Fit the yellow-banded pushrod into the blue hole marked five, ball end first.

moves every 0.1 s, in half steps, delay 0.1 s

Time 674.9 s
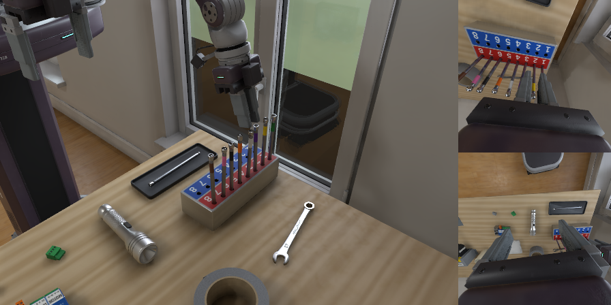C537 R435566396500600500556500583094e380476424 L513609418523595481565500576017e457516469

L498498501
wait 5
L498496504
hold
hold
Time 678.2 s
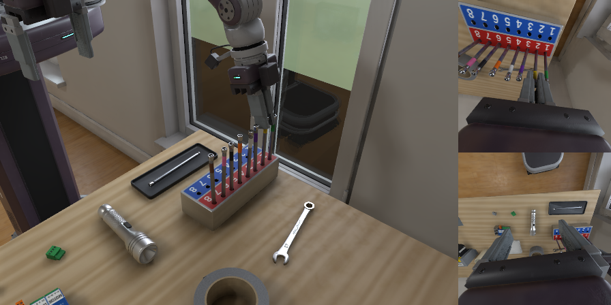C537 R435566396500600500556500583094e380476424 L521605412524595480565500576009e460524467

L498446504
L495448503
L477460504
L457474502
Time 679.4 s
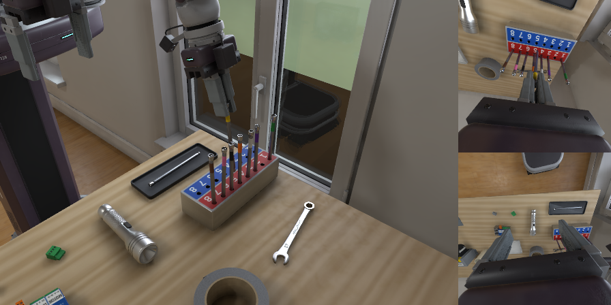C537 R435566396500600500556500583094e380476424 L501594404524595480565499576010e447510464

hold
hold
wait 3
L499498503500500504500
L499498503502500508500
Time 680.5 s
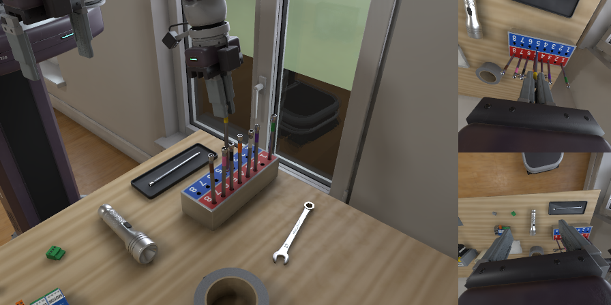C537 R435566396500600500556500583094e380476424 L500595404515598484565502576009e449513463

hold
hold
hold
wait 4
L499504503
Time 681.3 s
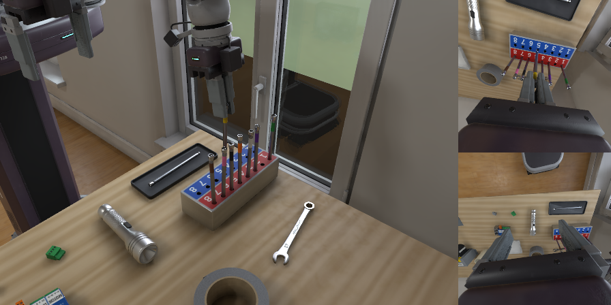C537 R435566396500600500556500583094e380476424 L500595404513598484565504576009e450514463

L499512503
L499516503
L499514503
L499516503
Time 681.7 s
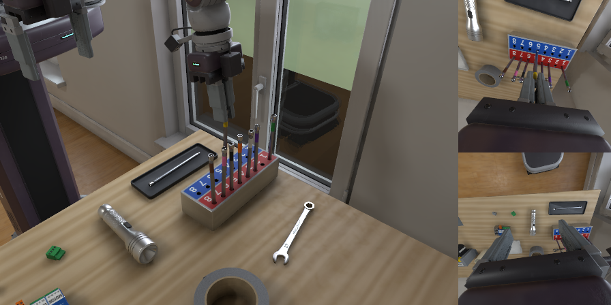C537 R435566396500600500556500583094e380476424 L500598404513598485565504576009e451516462

L499520503
L498526501
L498530501
L498530501
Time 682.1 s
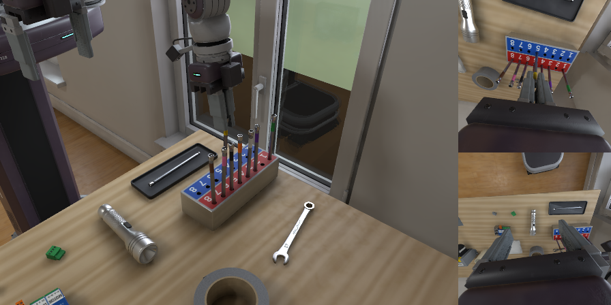C537 R435566396500600500556500583094e380476424 L500603404513598485565504576009e452518462

L499524503
L498520504
L498516504
L498508501
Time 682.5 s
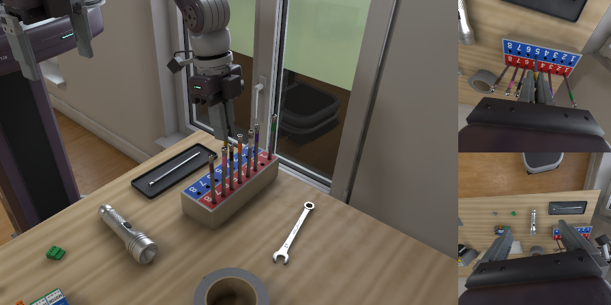C537 R435566396500600500556500583094e380476424 L501608404513598484565504576010e452521461

hold
hold
L500498500500500500500
hold
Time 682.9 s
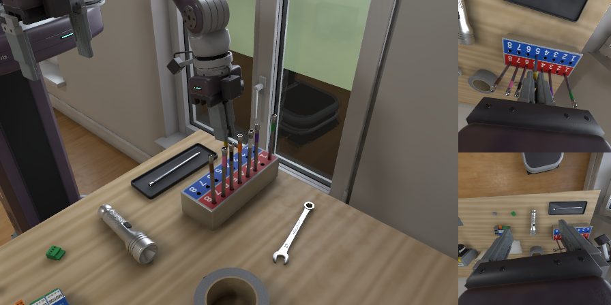C537 R434566396500600500556500583094e380476424 L501608404513598484565503576009e452522461

hold
R497498502
L499500503500500500521
hold
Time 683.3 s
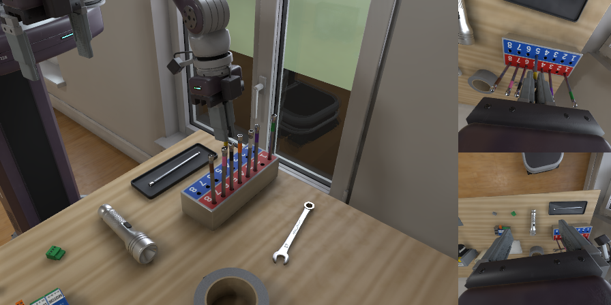C537 R434566396500600500556500583094e380476424 L501608404513598485565503576014e452522461

hold
hold
hold
L496488505
L492474507
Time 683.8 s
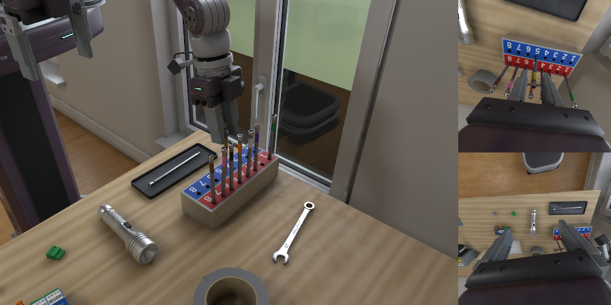C537 R434566396500600500556500583094e380476424 L501608404513598485565503576030e452522461

L490448510
L489422513
L489406513
L489404513501500502540
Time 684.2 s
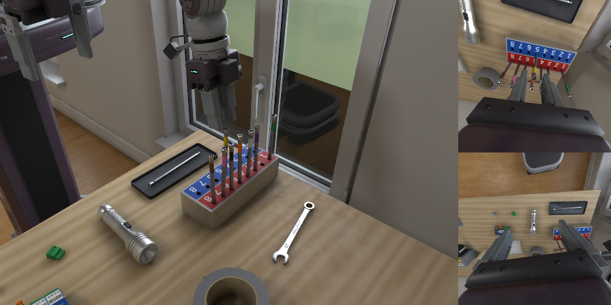C537 R434566396500600500556500583094e380476424 L499598406514598484565503576030e450514463

L492420509501500502540
L495444507501500502540
L496470505503500501524
hold
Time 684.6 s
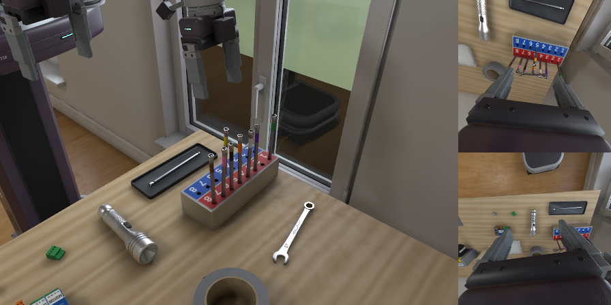C537 R434566396500600500556500583094e380476424 L498582408513598484565504576082e447505467

L498498501500500500500
hold
hold
hold
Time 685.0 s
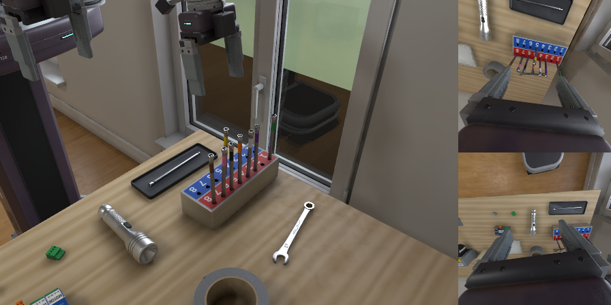C537 R434566396500600500556500583094e380476424 L498581408513598485565503576094e447505467

hold
hold
hold
hold
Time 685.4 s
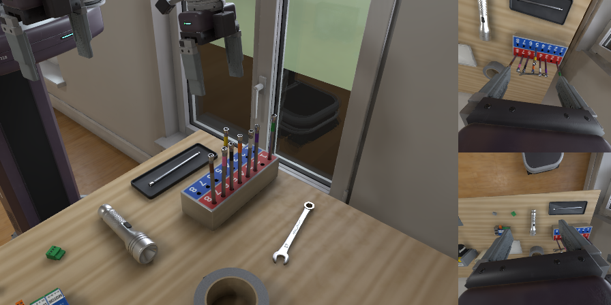C537 R434566396500600500556500583094e380476424 L498581408513598485565503576094e447505467

hold
hold
hold
hold
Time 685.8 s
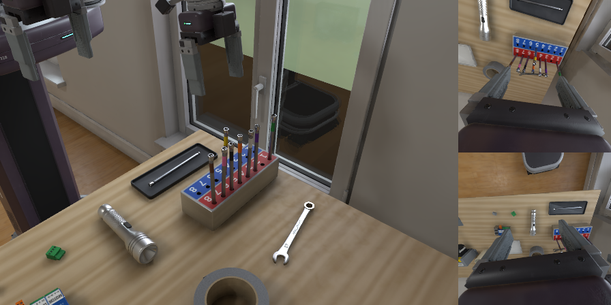C537 R434566396500600500556500583094e380476424 L498581408513598485565503576094e447505467

done
